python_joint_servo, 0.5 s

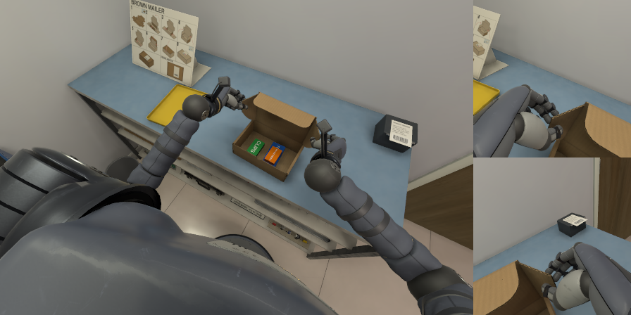R joints 33 25 -64 119 -15 -92 133, 531 -52 973, 61 46 -64, 61 -79 1, 13, tips 17 34 123, 21 64 126, 3 60 125, -12 56 120, -27 56 110. L joints 5 24 -4 117 20 -58 69, 571 225 972, 46 -61 -65, -81 -59 -2, 13, tips 17 -35 124, 22 -65 127, 4 -62 126, -13 -55 121, -27 -57 110. Torso joints 757. Base. Head 26 60. Camera 110 29 1452, 45 22 -87, 44 -90 0
right.servo_j([0.584, 0.442, -1.118, 2.083, -0.268, -1.601, 2.326])
right.gripper.move(0.013)
right.move_thumb(0.017, 0.034, 0.123)
right.move_index(0.021, 0.064, 0.126)
right.move_middle(0.003, 0.060, 0.125)
right.move_ring(-0.012, 0.056, 0.120)
right.move_little(-0.027, 0.056, 0.110)
left.servo_j([0.086, 0.420, -0.071, 2.038, 0.356, -1.016, 1.213])
left.gripper.move(0.013)
left.move_thumb(0.017, -0.035, 0.124)
left.move_index(0.022, -0.065, 0.127)
left.move_middle(0.004, -0.062, 0.126)
left.move_ring(-0.013, -0.055, 0.121)
left.move_little(-0.027, -0.057, 0.110)
torso.move(0.757)
base.move(0.000, 0.000, 0.000)
head.move(0.455, 1.047)

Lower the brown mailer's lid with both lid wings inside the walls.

right.servo_j([0.626, 0.778, -1.077, 2.121, 0.048, -1.061, 2.166])
right.gripper.move(0.069)
right.move_thumb(0.015, 0.005, 0.124)
right.move_index(0.021, 0.090, 0.126)
right.move_middle(0.004, 0.090, 0.125)
right.move_ring(-0.012, 0.090, 0.122)
right.move_little(-0.027, 0.091, 0.109)
left.servo_j([0.229, 0.706, -0.134, 1.744, 1.107, -0.860, 0.686])
left.gripper.move(0.070)
left.move_thumb(0.015, -0.005, 0.124)
left.move_index(0.021, -0.090, 0.125)
left.move_middle(0.004, -0.089, 0.126)
left.move_ring(-0.013, -0.090, 0.122)
left.move_little(-0.028, -0.090, 0.109)
torso.move(0.758)
